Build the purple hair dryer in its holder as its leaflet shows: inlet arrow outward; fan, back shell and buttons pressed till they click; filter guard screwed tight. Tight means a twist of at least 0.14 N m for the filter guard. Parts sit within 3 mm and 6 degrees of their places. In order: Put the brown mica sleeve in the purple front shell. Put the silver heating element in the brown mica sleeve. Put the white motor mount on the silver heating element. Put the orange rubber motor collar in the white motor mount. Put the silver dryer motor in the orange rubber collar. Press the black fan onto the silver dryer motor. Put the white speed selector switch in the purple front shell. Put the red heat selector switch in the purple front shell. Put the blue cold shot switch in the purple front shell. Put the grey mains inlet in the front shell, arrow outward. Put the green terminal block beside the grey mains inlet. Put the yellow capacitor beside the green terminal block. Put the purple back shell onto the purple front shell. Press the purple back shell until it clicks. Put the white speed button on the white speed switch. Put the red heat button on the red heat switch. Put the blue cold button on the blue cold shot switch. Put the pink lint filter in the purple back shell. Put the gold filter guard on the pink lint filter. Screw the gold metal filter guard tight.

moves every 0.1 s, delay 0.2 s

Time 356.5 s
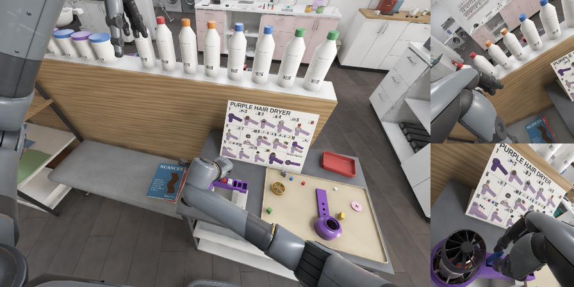C548 R503651347502600507561493579000t516534623i524557625m506545563r486543556e556615265 L450536365500600499490499401096t517513622i529394623m506393625r482393621e400554302

R500503500
R499504500
R499506500
R500509500
R501510499t502506499i499494498
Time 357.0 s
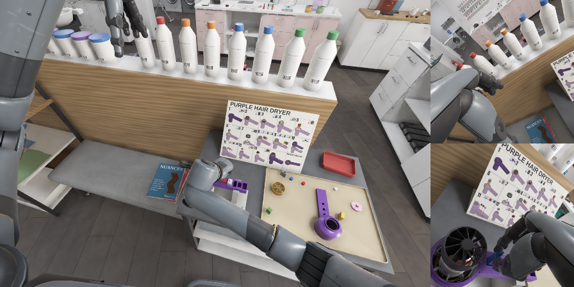C548 R504653347501600507560493580000t516534623i524557625m506545563r486543556e557615264 L450536365500600499490499401096t517513622i529394623m506393625r482393621e400554302

R500508499t501502499i500498499
R500506500t500499500i500501500
Rt500499500i500501500
Rt500498500i500502500
Rt500497500i500502500
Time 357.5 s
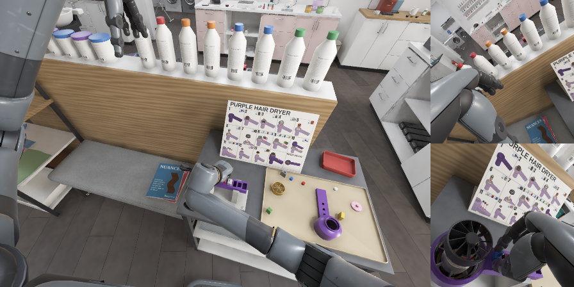C548 R504657347501600507560493580002t516533624i524558625m506545563r486543556e556615263 L450536365500600499490499401096t517513622i529394623m506393625r482393621e400555302

Rt500495500i500504500
Rt500495500i500503500
Rt500495500
hold
R501491500e504498503
